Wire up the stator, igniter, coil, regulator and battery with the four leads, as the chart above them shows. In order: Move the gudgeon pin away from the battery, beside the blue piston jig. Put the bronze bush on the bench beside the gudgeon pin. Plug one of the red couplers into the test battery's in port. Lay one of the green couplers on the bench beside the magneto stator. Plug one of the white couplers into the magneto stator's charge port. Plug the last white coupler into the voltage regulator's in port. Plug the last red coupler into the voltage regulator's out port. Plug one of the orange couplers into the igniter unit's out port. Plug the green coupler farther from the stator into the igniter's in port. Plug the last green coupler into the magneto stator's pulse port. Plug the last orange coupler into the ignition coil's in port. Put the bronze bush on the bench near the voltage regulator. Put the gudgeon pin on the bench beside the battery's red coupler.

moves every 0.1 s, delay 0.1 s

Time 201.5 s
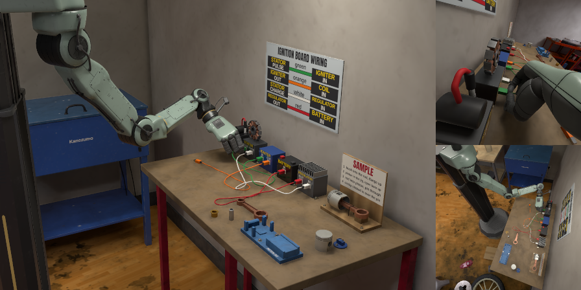C521 R522684709543590503534487407000t520549626i525565630m508552583r487549574e433645665

Rm500500496r500501497
hold
R506498507m500500498r500500497
R504499504t505512494i503485491m500500501r500500501
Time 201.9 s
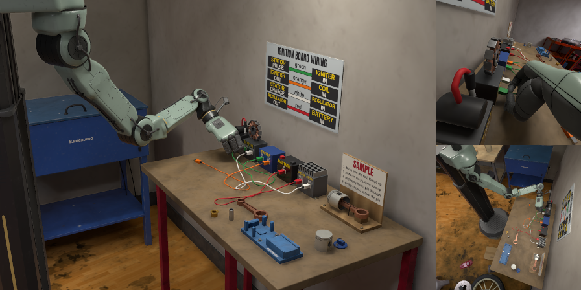C521 R522684709543590503534487407000t520549626i525565630m508552579r487550570e433645665

R501500501t503499499i500499497m500500503r500499506
R501500501t503490502i499509500m500500509r500499510
R501499501t502497502i499503500m500500510r500499507
R497496499t501495503i499505501r500500504
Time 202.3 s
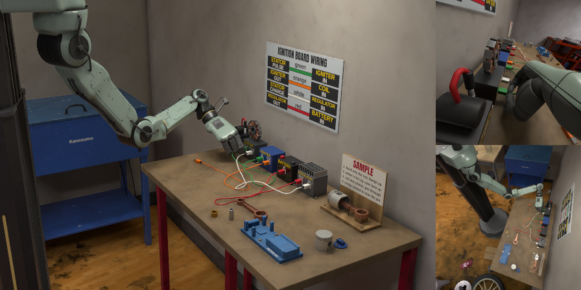C521 R523684709543590504535488407000t522543627i524570630m508552585r487548577e433646665

R492492495t500495501i499505500
R486486492t500491501i499508500
R482481490
R480482489t500496500
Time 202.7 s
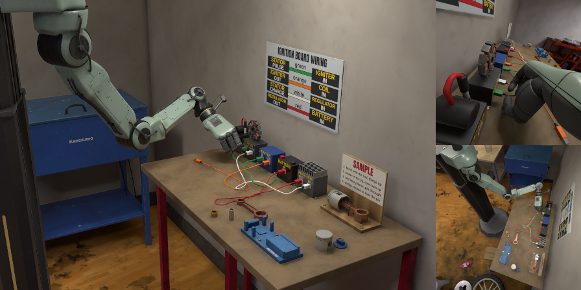C521 R518679706543590504536487407009t522536629i523576630m508552590r487548580e429649662

R482486490
R490492494
hold
hold
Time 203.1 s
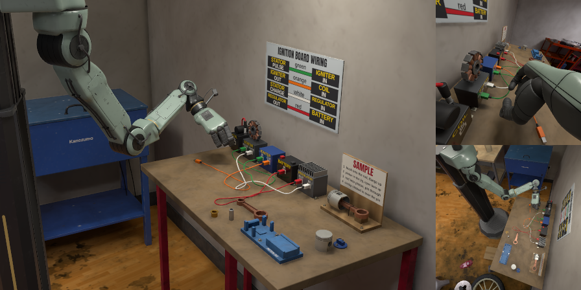C521 R512673703543590504536488407012t522534629i523578631m508552590r487548580e426651660

hold
R499499499501496498500t500498500i500502500
R497498497502492497500
R496497496503488495500
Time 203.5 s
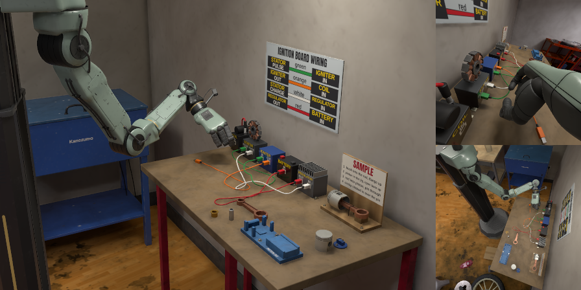C521 R512674703544590506539488409013t522533629i523579631m508552590r487548580e424653657

R495497495504485493500
R495498494504484492500
R495498494503484492500
R495498494503484492500
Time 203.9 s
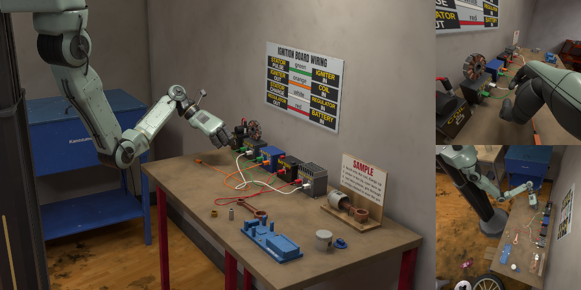C521 R510672702549584522557487419015t522533629i523580631m508552590r487548580e415661643

R495499494502484492500
R495499494501484492500
R494499494501484493500
R494499494501485493500
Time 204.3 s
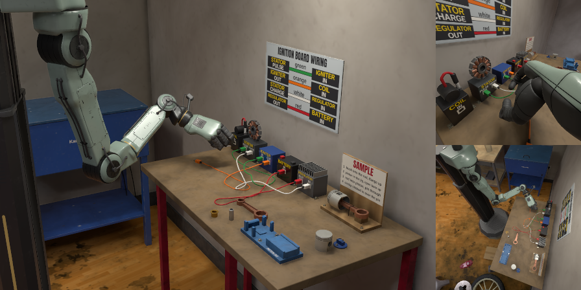C521 R508671700551578536574481435015t522533629i523580631m508552590r487548580e406666629

R495499494500485493500
R495500494499484494500
R495500494498484494500
R495500494498485494500
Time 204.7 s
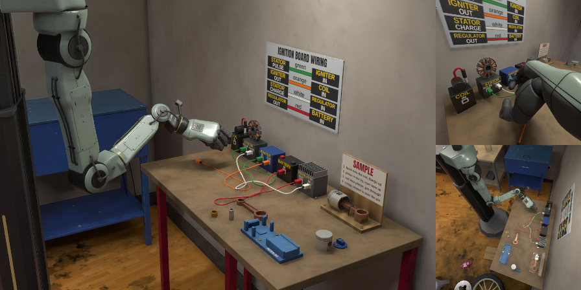C521 R505671698548574547585473455015t522533629i523580631m508552590r487548580e398667617

R495501495497485495500
R495501495497485496500
R495501494496485496500
R495501494495485497500
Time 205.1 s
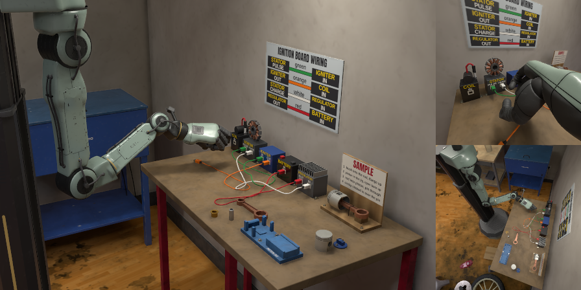C521 R502671695540574554591464481015t522532629i523580631m508552590r487548580e392667611

R495502494495485498500
R496502495495485499500
R496502495494485499500
R496502495494484500500
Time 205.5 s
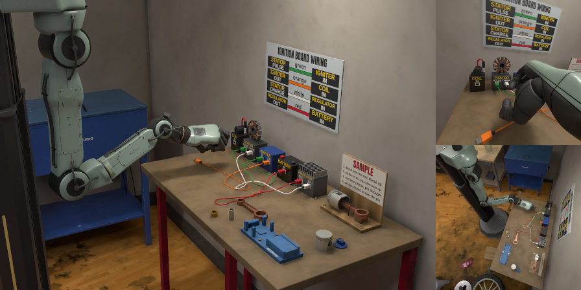C521 R500672694531577556592462502015t522532629i523580631m508552590r487548580e389667610

R496503495494484501500
R496503496493484501500
R495503497493484502500
R495504498493484503500
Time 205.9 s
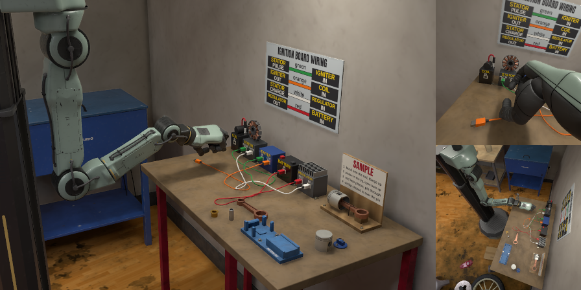C521 R498673691516583554589464528015t522532629i523580631m508552590r487548580e392667612

R495504499493484504500
R496505500493484505500
R497505502493484505500
R497505503494484505500
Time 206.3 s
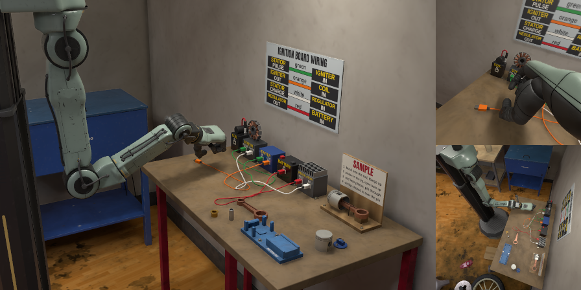C521 R495676691499588547581474552015t522532629i523580631m508552590r487548580e401667616

R498504503494484506500
R499503502495487505500
R500501501497491504500
R500500501498495502500
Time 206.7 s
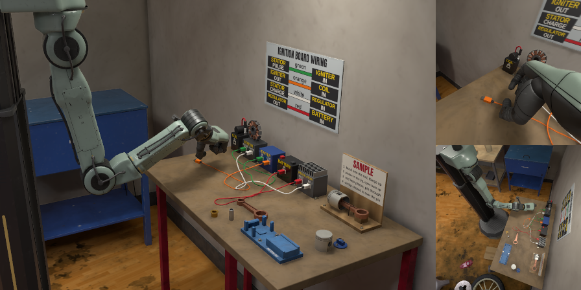C521 R493677692483591538570484570015t522532629i523580631m508552590r487548580e412666620

hold
R499500500
hold
R499502501500500501500
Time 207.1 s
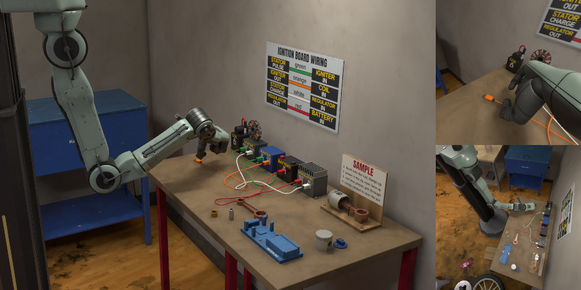C521 R493677692481591536568486572015t522532629i523580631m508552590r487548580e412666620

R493508507498500502500
R486514514496500504500
R483517517495500505500
R484518516495500505500
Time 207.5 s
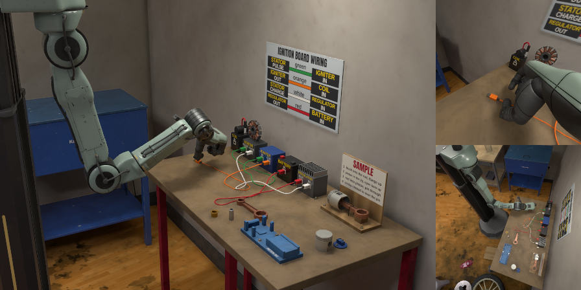C521 R489682696477592532568492573015t522532629i523580631m508552590r487548580e411666621

R488516511497500503500
R493514506t500502500i500498500
R497511503500500501500t500502499i500498499
R499507502t501506498i501494498m500500497r500500498
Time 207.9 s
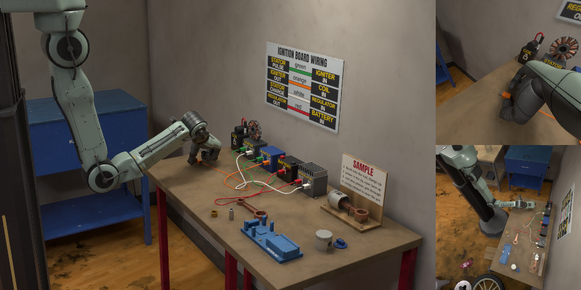C521 R484689700473592529568497573013t522533629i523579631m508552590r487548580e410666621

R500504501t500502500i500498500m499500500r500500501
Rt500503499i500497499m500500499r500500499
Rt500506498i501494498m500500497r500500497
Rt501511496i502488495
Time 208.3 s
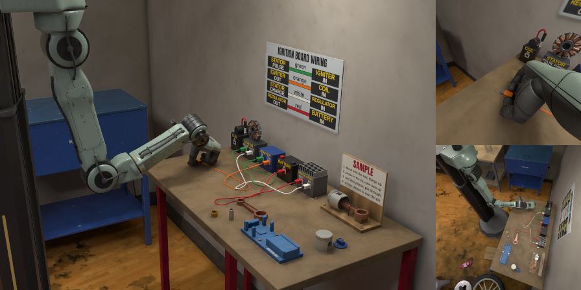C521 R484690700473592529568498573006t523538627i524574629m508552588r487548578e409666621

Rt502518492i503483492m500500496r500500496
Rt502515494m500500496r500500497
Rm500500496r500500497
Rt502516492i503485492m500500496r500501497
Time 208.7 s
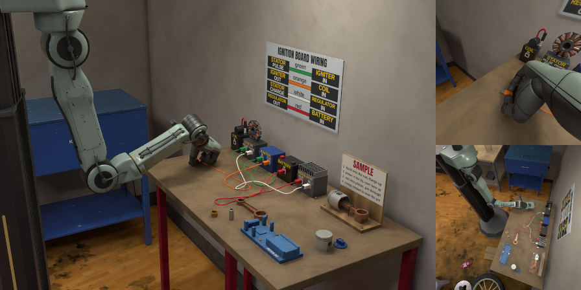C521 R484690700473592529568498573000t523542627i524571629m508552583r487549574e409666621

Rt502517492i503483492m500500496r500501497
Rt502518491i504482491m500500496r500501497
Rt502519490i502481489m500501497r500501497
Rt503520489i501480488m500501498r500501497
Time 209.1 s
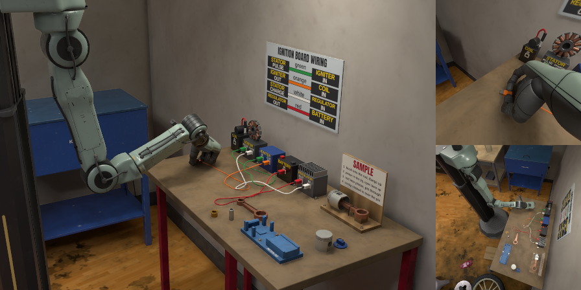C521 R484690700473592529568497573000t522543627i525570630m508552578r487550570e409666621

Rm500502498r500501498
R500499500
R500494500
R500491500501502499500
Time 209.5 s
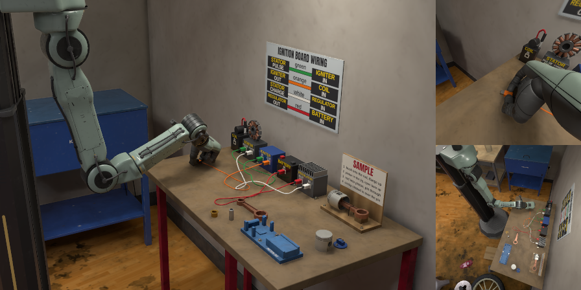C521 R484689700473592529568498573000t522543628i524570631m508554575r487551568e410666621

R499492501502505498500
R499493503504509496500
R500492505506513495500
R500491506508515495500
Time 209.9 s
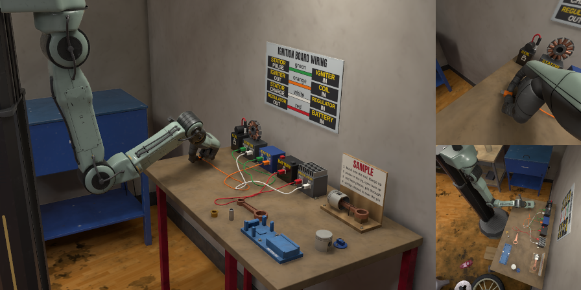C521 R484685702482591537577490563000t522543628i524570631m508554575r487551568e404667619

R501492507509516495500
R503493508509517495500
R504495509509517496500
R505496509509517497500
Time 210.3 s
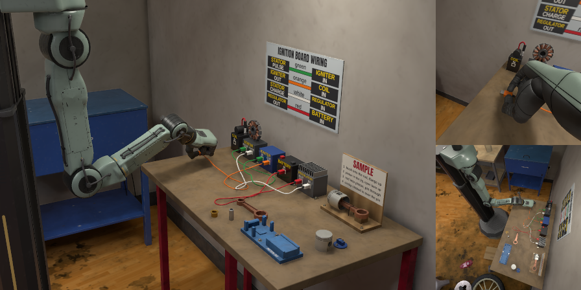C521 R486682706499586551589478540000t522543628i524570631m508554575r487551568e395667614

R506497509509517498500
R506498510509517499500
R506498510509517499500
R507498510508517500500
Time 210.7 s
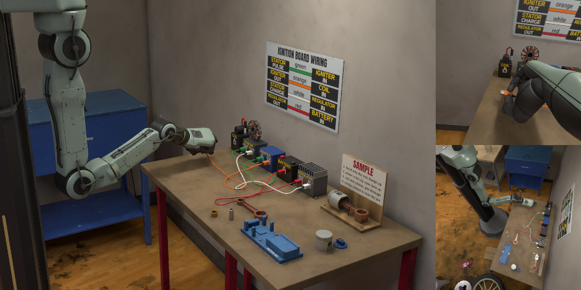C521 R489681710513579559595473515000t522543628i524570631m508554575r487551568e393667612

R507498510508517502500
R507498510507517503500
R508498510506518504500
R509497510506518504500
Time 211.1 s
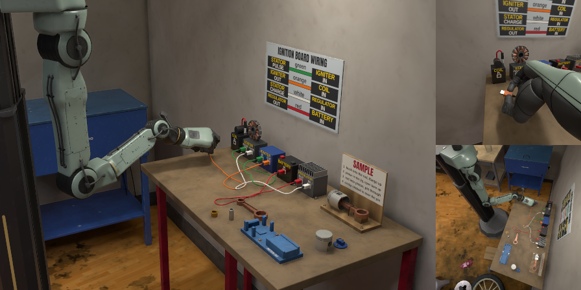C521 R493679714527573563596475488000t522543628i524570631m508554575r487551568e396667615

R509498510504518505500
R509499509503518506500
R510499509502518507500
R510499508501517508500
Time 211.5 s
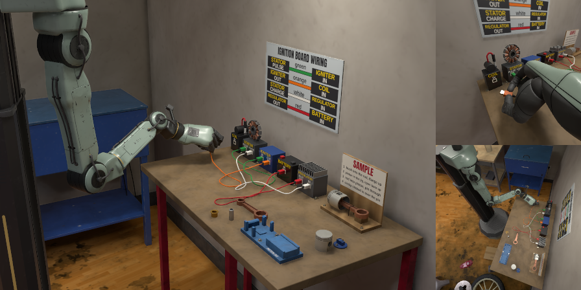C521 R498679718538572558590484460000t522543628i524570631m508554575r487551568e403666626

R510499508500517508500
R510501508498517509500
R510502508497517509500
R510502508497517509500
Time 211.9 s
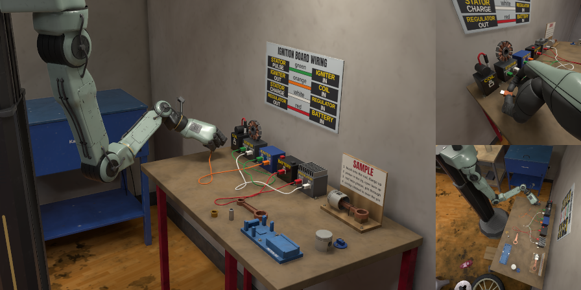C521 R502679721543577547578495438000t522543628i524570631m508554575r487551568e411662641

R510503507496517508500
R510503506495516508500
R509503506495516509500
R507503505495515508500
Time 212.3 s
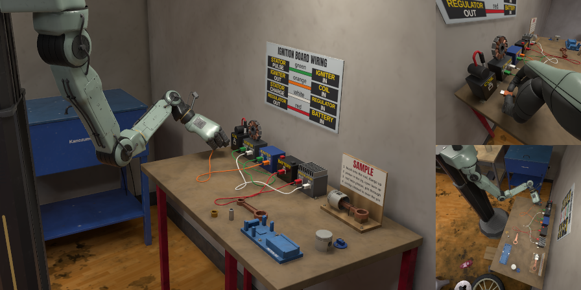C521 R507681723543584532560499420000t522543628i524570631m508554575r487551568e420654657

R505502504495513506500
R504501502496510505500
R503500502497507504500
R501500501498504502500t505520489i505479486r500501499
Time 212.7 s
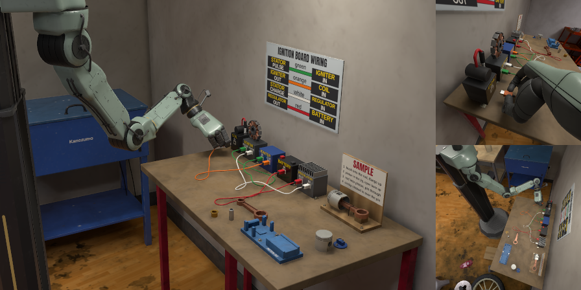C521 R509682724540590518544499410000t522543628i524570631m508554575r487551568e426647667

R500500500
hold
hold
hold
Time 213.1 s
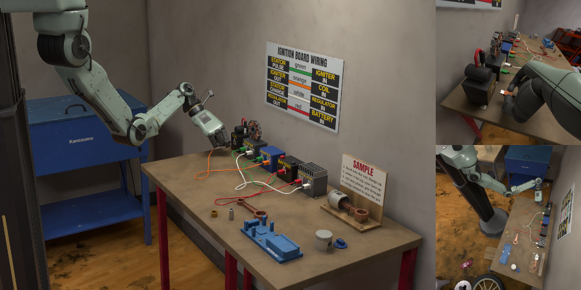C521 R509682724540590516542498409001t522543628i524570630m508554575r487552567e427646668

R505500502500496501500
R509500505499492501500
R509499505499494500500
R507499504
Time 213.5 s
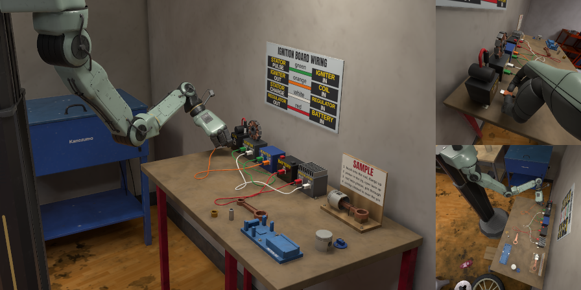C521 R511682726538591518549498413001t523543628i524570630m508554575r487552567e428646668

R506500503500499500500
R505500503
R504499502
R503499501
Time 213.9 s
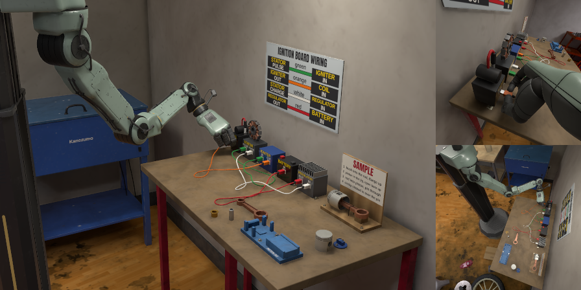C521 R514682727537591519550497413001t523543628i524570630m508554575r487552567e429645669

hold
R503500502
hold
hold
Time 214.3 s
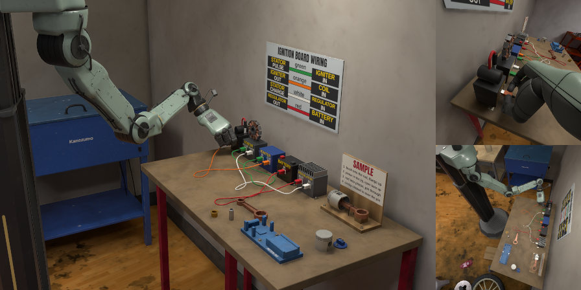C521 R514682728537591519550497413001t523542628i524570630m508554575r487552567e429644669

hold
hold
R502501501
R503501502
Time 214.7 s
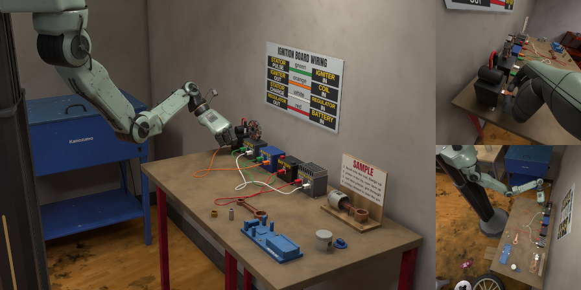C521 R515682728537591519550497413001t523542628i524570630m508554575r487552567e429644669

R504500502
R506500503
R506500504
R504501504
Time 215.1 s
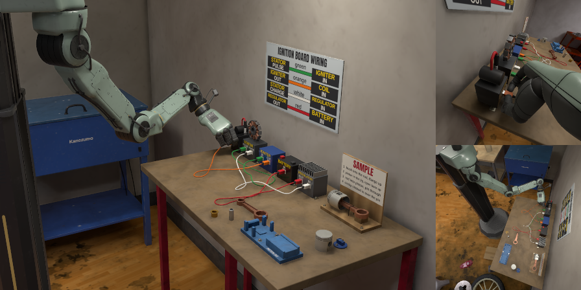C521 R516682728537591519550497413001t523543628i524570630m508554575r487552567e430643670

R503500503
hold
hold
R501500501t502511495i502489494
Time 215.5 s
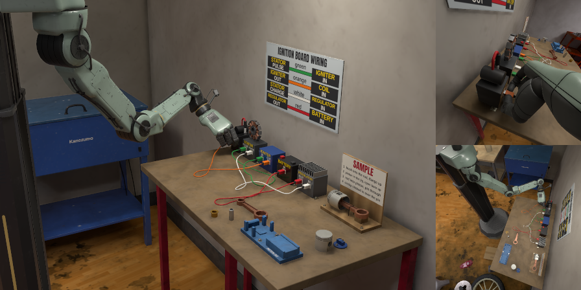C521 R516682728537591518550497413000t523543628i524570630m508554575r487552567e430643670

Rt501500500i500499500
R501500500t500499500i500501500
R499501499t500499500
R490503495t500499500i500501500
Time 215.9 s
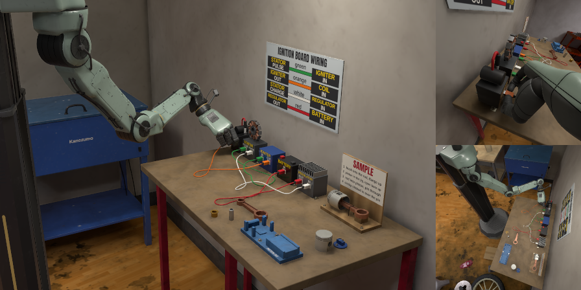C521 R516682728538591519550497413003t523541628i524571630m508554575r487552567e430643670

R482505490t500499500i500501500
R485503491t500497500i500502500
Rt499502500i500499500m500498514r500497513
Rt499505500i500496500
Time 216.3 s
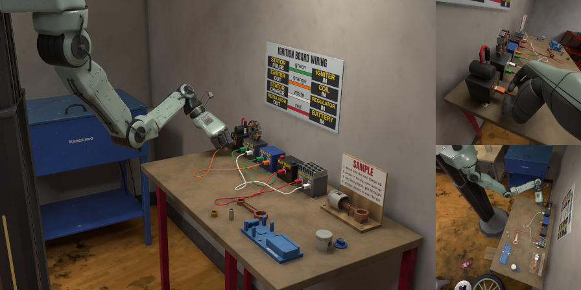C521 R510683725538591519550498413004t523539628i524573630m508553578r487550569e426647666

R501501501
R501500501t500504500i500496500r500500503
R501499500t500503500i500496500
R501500500t500503500i500496500
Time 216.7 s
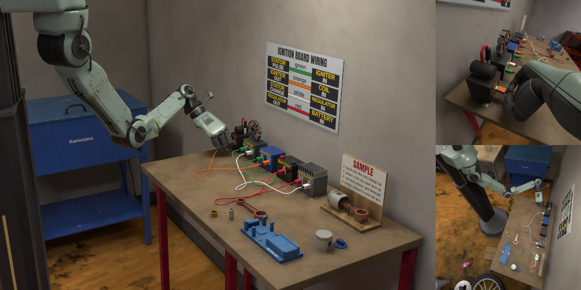C521 R511683725537591519550497413000t522545629i525567631m508552589r487549580e427647667

R502500501t500503500i500495500
R504500503t500504500i500501500
R507499505t501504498i501496498
R508500506t503512493i503487492m500500497r500500497
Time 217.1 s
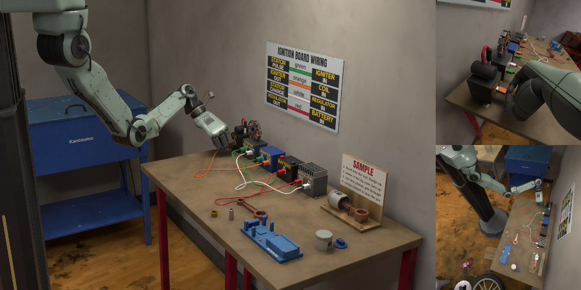C521 R512683726537591518550497413000t521547629i524568631m508552589r487549580e427646668

R508500506t504519488i504479487m500500496r500500496
R508499508t505520487i504477485
R509499509i502479487m500500496r500500497
R508499509t504519488m500500496r500500497
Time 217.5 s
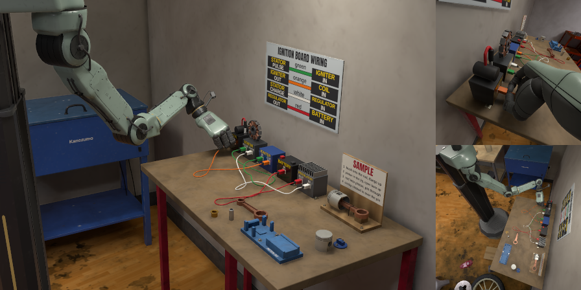C521 R513684727538591518549497413000t521549627i525566629m508553585r487549576e428645669

Rt504519489m500500496r500500497
Rm500500496r500500497
Rm500500496r500501497
R507499506
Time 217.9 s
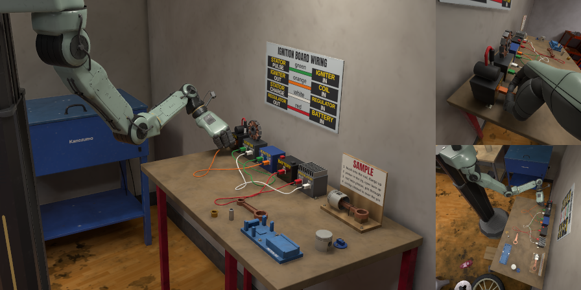C521 R513684727538591518548497413000t521549627i525566630m508553579r487549572e428645669

R504500503t503512493i503486492m500500501r500500501
R501500501t502499499i501498498m500500507r500499506
R501500500t501490502i499507501m500500511r500499507
R500500500t501496502i500503501r500500507
